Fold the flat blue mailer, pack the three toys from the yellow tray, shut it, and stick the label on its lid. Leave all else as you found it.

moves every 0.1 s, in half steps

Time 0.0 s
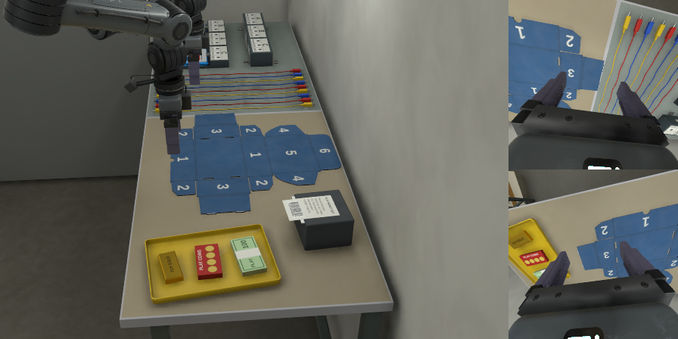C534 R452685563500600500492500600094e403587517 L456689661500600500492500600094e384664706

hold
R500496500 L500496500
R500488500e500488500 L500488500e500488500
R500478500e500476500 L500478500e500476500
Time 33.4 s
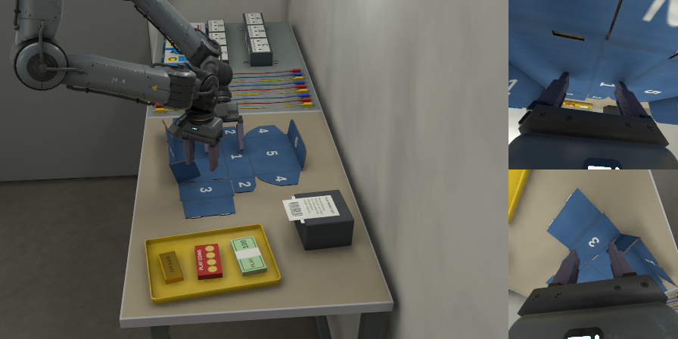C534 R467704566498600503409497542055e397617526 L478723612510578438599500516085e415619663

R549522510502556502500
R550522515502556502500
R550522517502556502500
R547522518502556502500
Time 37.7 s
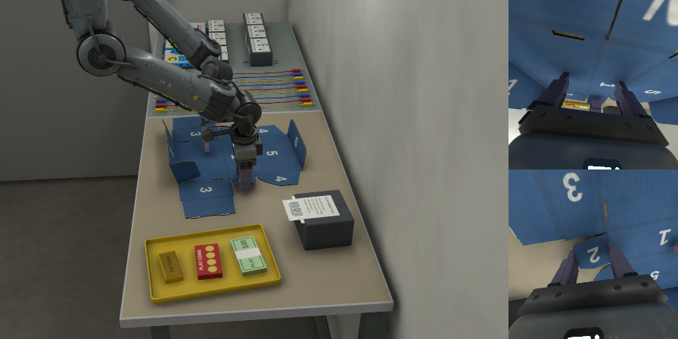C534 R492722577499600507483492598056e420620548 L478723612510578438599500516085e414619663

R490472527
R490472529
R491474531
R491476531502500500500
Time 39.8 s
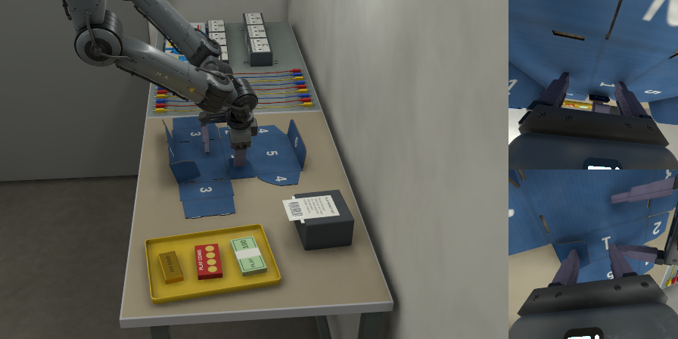C534 R488717598495595530484469594055e416619559 L478723612510578438599500516085e415619663

R507474458486500497500
R506488452482500496500
R506494454482500498500
R504474464488500499500
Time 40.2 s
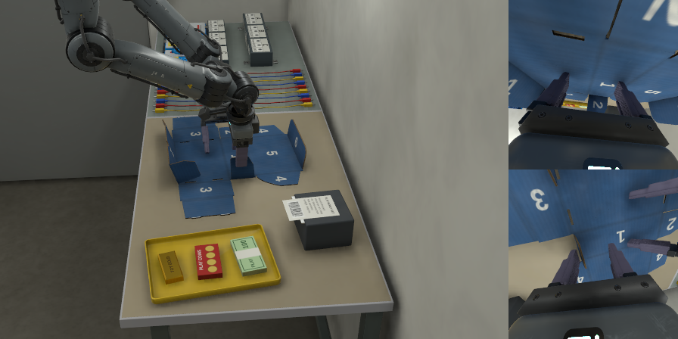C534 R489713589497598518483481597055e414620553 L478723612510578438599500516085e415619663

R502452472494500499508
R495462448496500499500
R487484416496500499500
R478502401496500499500
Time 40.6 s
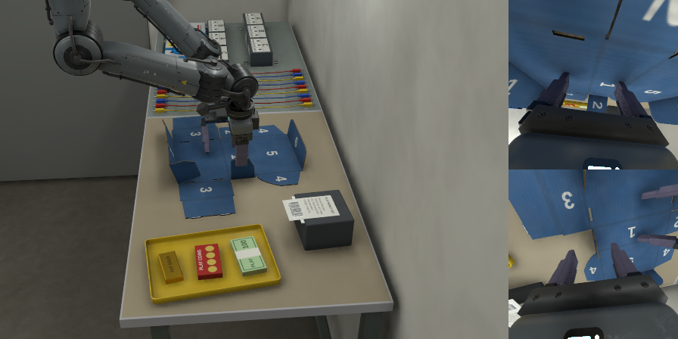C534 R489705577498599515483485597063e408620549 L478723612510578438599500516085e415619663

R467514407496500501500
R452528418494500501500
R442538426494500499500
R437542429494500499500
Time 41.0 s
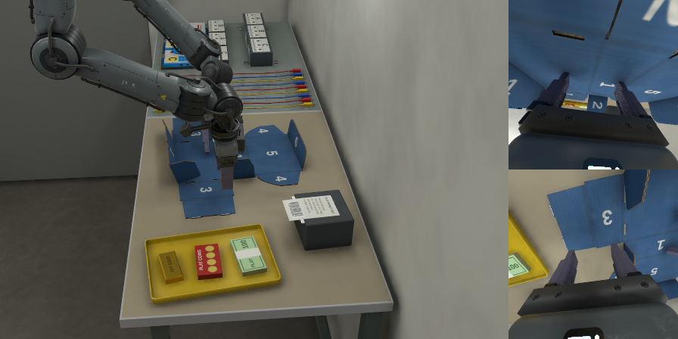C534 R479711558498599511483489598063e399619543 L478723612510578438599500516085e415619663

R441538439
R463524462496500499500
R486508487498500500500
hold
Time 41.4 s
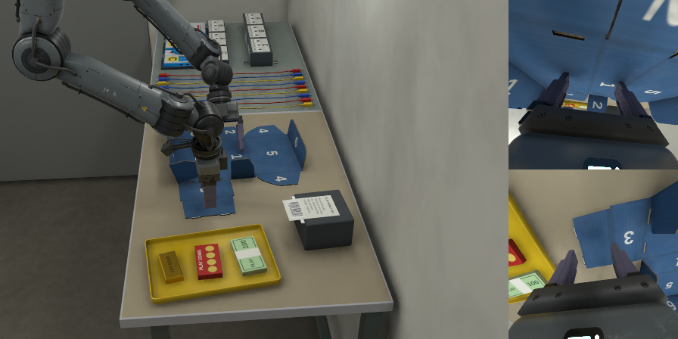C534 R471716550499600509483491598063e393618539 L478723612510578438599500516085e415619663

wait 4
R498500498
hold
hold
hold
R498524498
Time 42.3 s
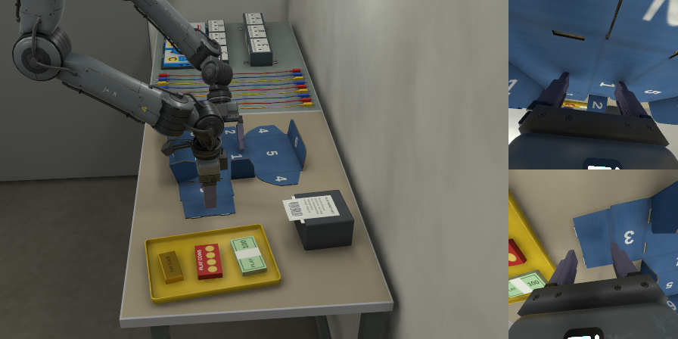C534 R471716550498600509483491598063e393618539 L478723612510578438599500516085e415619663

R498546498
R496544499
R498528502
R497516503
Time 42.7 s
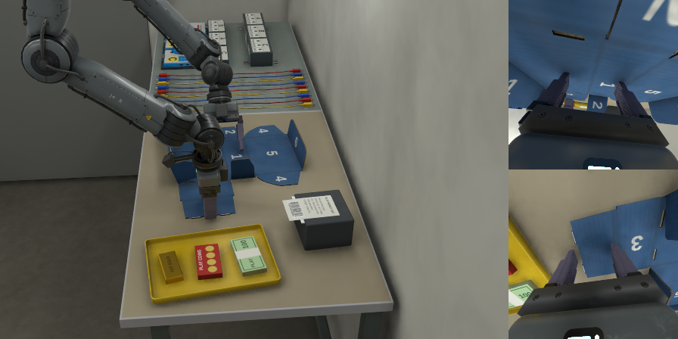C534 R471725550498600509483491598063e398619538 L478723612510578438599500516085e415619663

R496508507
R494504517
R492504529
R492500527
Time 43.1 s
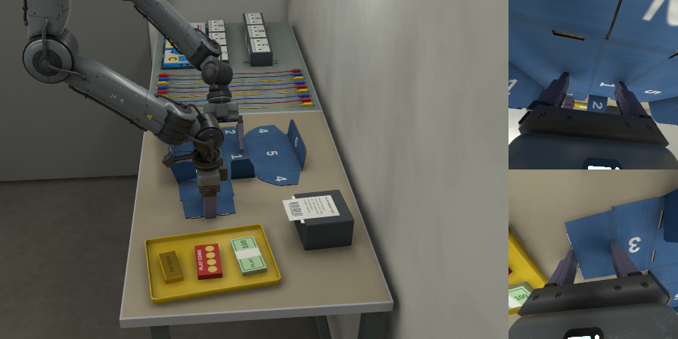C534 R471725552499600507484493598064e398619538 L478723612510578438599500516085e415619663

R493492521
R493478523
R492466527
R491458535
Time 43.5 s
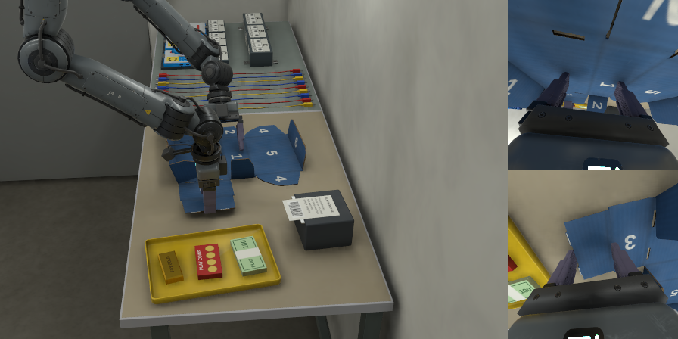C534 R471720552499600506484494598065e395619538 L478723612510578438599500516085e414619663

R489456541
R490472537
R493492521
R499502484
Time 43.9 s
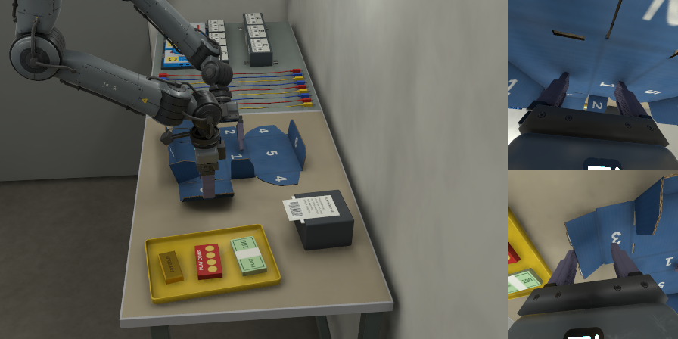C534 R470713556499600506483494598064e392618538 L478723612510578438599500516085e414619663

R506510454
R505542458
R501570486
R495550515
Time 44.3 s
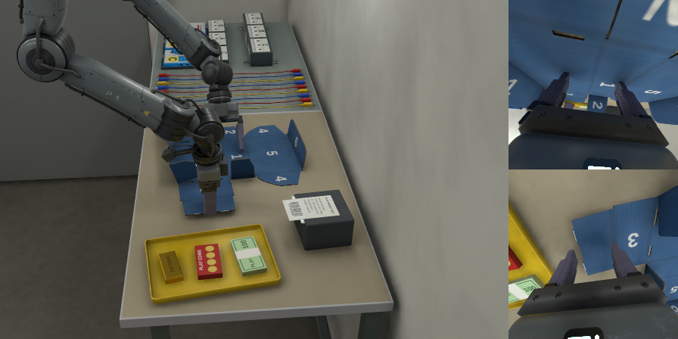C534 R471722550498600509483491598063e397619538 L478723612510578438599500516085e415619663

R491512531
R492486527
R491474525
R490470529
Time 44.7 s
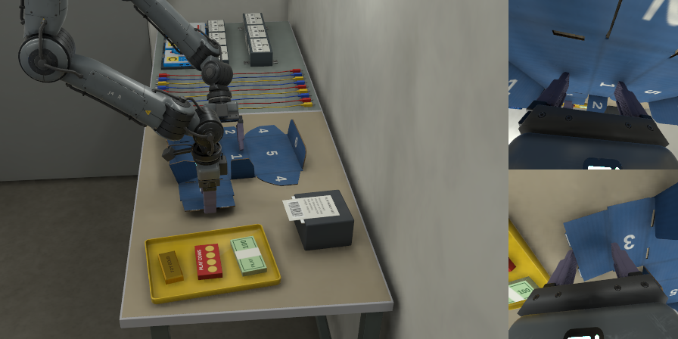C534 R471721553499600507483493598064e395619538 L478723612510578438599500515085e414619663

R489470532
R490472537
R489478541
R490484539
